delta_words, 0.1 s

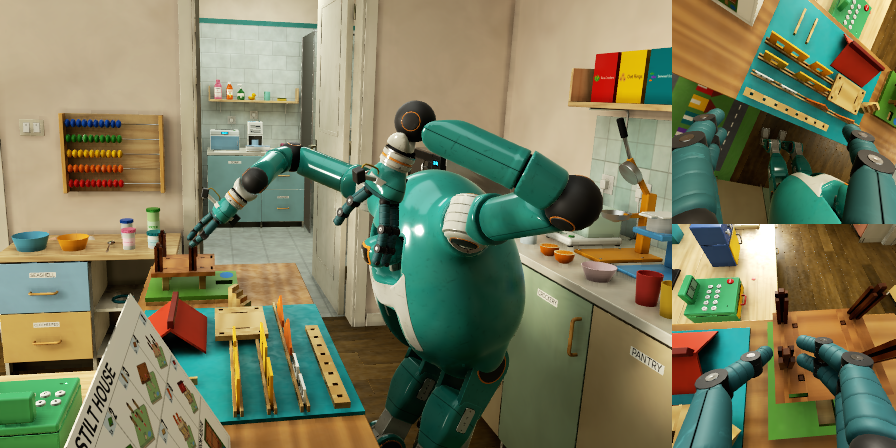R -375 407 1607, -69 71 -9, -17 -4 98, 26, tips 0 -21 145, 12 22 146, -12 22 147. L 53 262 1093, -37 92 10, -52 -29 80, 126, tips 0 75 145, 12 -73 147, -12 -73 147. Base. Camera 578, 1 21 98, 100 -3 0

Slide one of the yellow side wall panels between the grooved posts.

R right 5 up 39 near 12 tipnear 1 cw 2 tipright 1 open 9t500494500i500503500m500503500 L right 0t500500500i500499500m500499500 B500500500
